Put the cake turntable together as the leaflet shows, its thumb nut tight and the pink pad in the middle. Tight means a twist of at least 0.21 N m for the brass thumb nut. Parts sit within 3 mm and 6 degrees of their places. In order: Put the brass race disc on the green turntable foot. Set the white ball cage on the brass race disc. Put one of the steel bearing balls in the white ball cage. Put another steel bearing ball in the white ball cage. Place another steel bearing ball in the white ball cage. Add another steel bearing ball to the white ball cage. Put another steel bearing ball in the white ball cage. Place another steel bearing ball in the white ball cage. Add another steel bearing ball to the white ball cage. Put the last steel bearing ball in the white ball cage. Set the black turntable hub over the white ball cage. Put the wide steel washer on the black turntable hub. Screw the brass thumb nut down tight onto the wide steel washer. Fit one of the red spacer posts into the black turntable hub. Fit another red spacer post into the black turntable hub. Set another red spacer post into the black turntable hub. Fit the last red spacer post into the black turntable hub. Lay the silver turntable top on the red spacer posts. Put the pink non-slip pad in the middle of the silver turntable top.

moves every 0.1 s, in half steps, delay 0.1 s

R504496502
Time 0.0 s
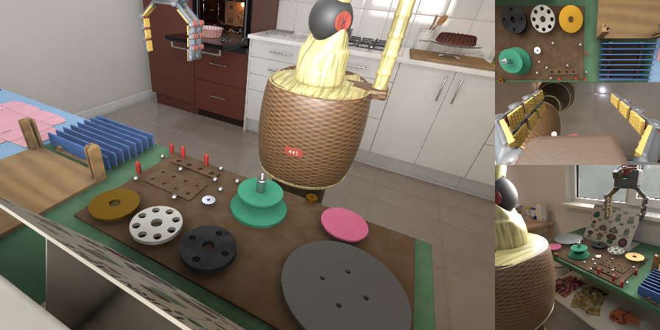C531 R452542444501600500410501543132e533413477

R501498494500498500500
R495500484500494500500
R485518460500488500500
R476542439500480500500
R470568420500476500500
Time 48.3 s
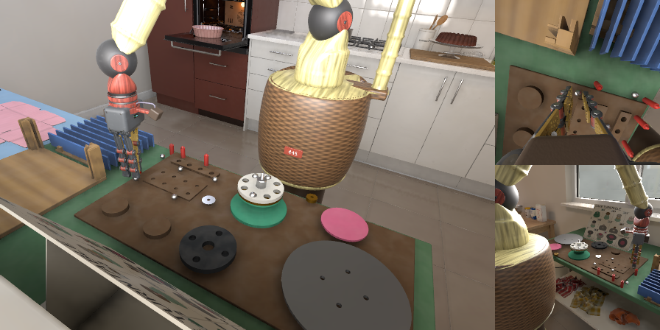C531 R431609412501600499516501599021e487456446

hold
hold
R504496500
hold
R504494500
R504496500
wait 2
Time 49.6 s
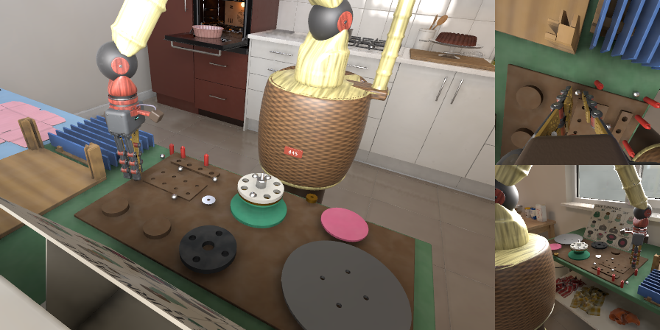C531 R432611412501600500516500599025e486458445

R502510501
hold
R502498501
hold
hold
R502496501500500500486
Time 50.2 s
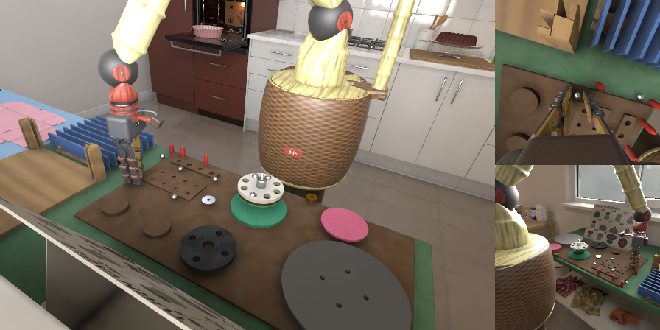C531 R432614412501600500516500599026e486459445

hold
hold
hold
hold
hold
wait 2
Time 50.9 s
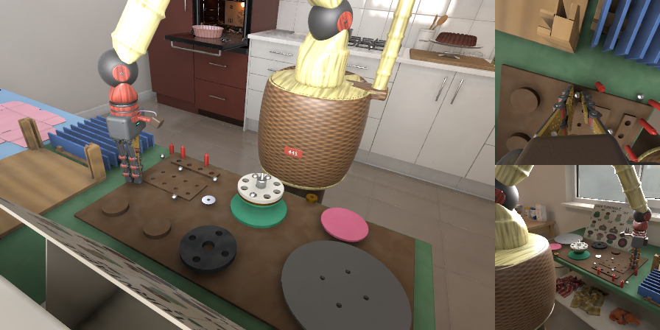C531 R432614412501600500516500599015e486460445

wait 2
R510482499
R521468495499498502500
R550452488
R584446484500496500500
R610444478501494498500
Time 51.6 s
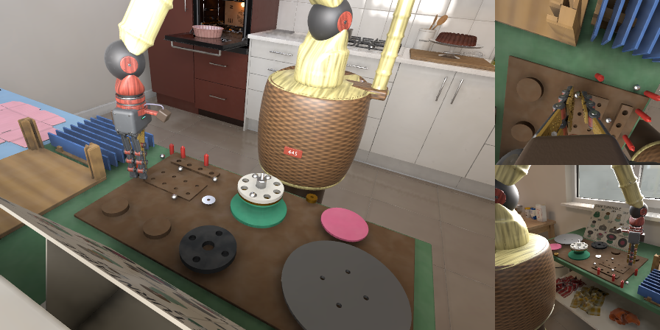C531 R443604409500600499514501599015e493451445

R623450474501494498500
R631458473501494498500
R633464472499494497500
R634468470499494497500
R634474470499494497500
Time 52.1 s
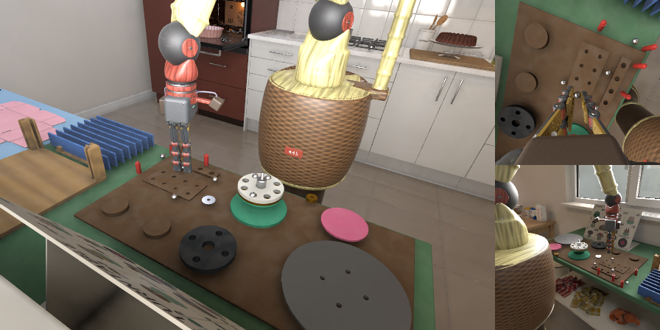C531 R473595403500600500509500600015e514437443

R632480471499494497500
R623484474499494497500
R603490478499494497500
R577498485
R550502491499498497500
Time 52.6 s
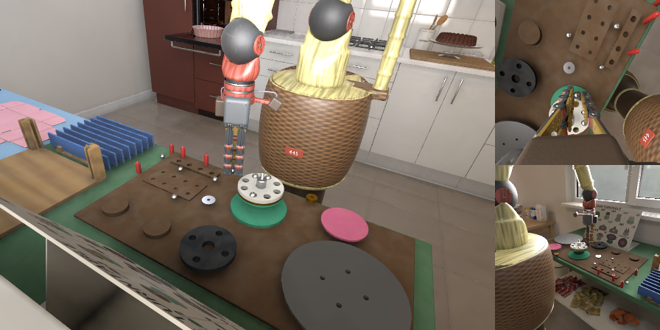C531 R501592397499600500504500600015e530431440

R531506494
R516506495
R510508499
hold
hold
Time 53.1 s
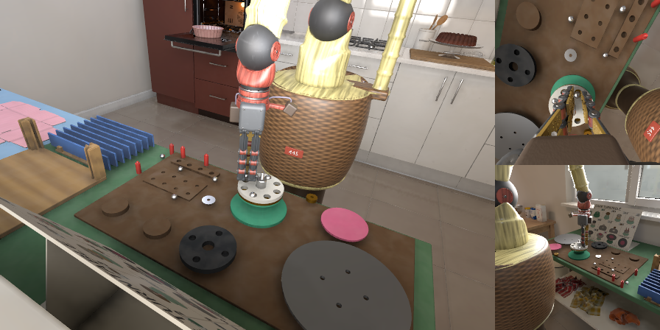C531 R506595395500600500504500600015e531432438

hold
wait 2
R498498504
hold
R498498504
hold
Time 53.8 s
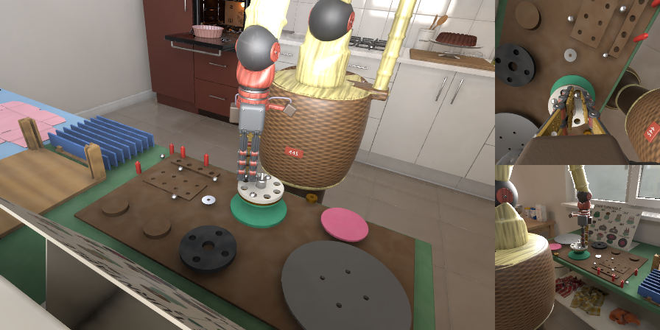C531 R505595396500600500504500600015e531432439

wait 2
R499500502500498500500
R499502502
R499506502
R499506502
R501504503
